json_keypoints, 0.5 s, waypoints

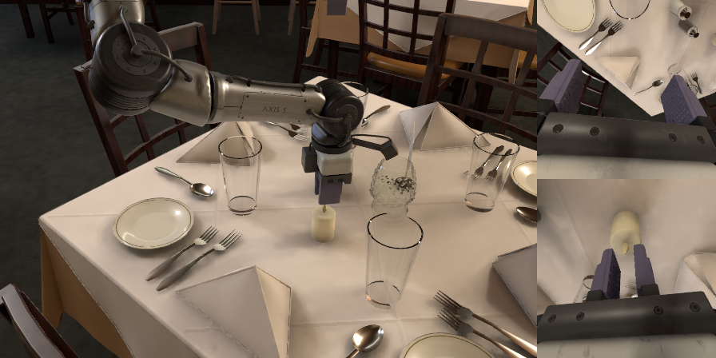R 425 -399 866, 0 0 -100, 18 -98 0, 20. L 447 -56 1109, 0 0 -100, 0 -100 0, 94. Camera 340 -1158 1429, -2 82 -58, 100 3 0
{"right": {"points": [425.6, -399.0, 986.1, 421.5, -379.0, 866.1, 428.6, -418.4, 866.0]}, "left": {"points": [446.8, -56.3, 1229.0, 446.8, -113.3, 1109.0, 446.8, 0.7, 1108.9]}}

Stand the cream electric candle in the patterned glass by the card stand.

{"right": {"points": [424.2, -397.8, 956.2, 420.5, -379.8, 836.3, 426.5, -415.3, 836.2]}, "left": {"points": [446.7, -55.9, 1228.9, 446.7, -112.9, 1108.9, 446.7, 1.1, 1108.9]}}
